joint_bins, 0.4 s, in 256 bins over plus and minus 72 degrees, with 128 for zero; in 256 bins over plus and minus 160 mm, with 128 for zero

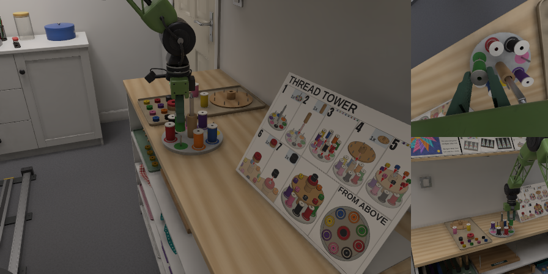R joints 9 37 105 0 38 6, 820 -120 924, 0 0 -100, 26 97 0, 31. Torso joints 597. Base. Camera 535 -995 1369, 34 81 -48, 92 -39 0

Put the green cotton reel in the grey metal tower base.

128 128 128 128 128 128 0 128 128 128 128
